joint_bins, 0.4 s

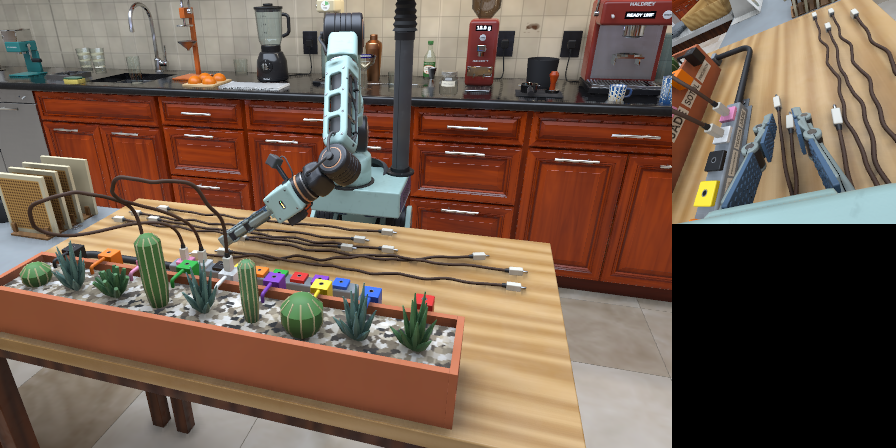R joints -12 32 1 102 -64 68 -42, 560 -117 49, 17 -81 -56, -98 -13 -12, 27. Torso joints 185. Base. Camera 1403 370 508, -87 -26 -42, -28 96 -2

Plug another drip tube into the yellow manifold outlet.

134 127 128 135 127 113 130 50 128 128 128 128
